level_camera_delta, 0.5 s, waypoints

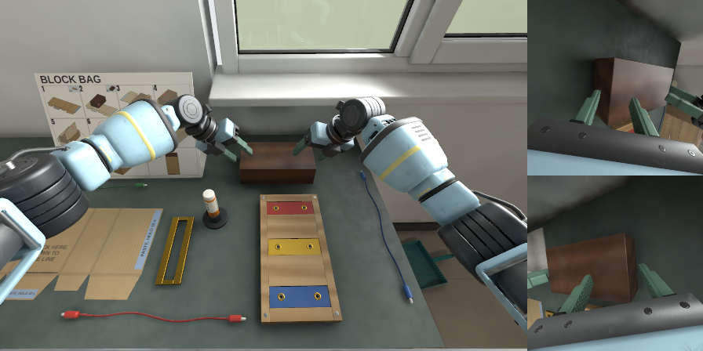R 134 479 504, -38 87 31, 92 36 13, 78. L -68 482 506, 57 80 17, 82 -56 -12, 50. Base. Head 0 49. Camera 562, 0 75 66, 100 0 0

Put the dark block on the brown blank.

R477508505501500500500 L523507505500500500500 B500500500
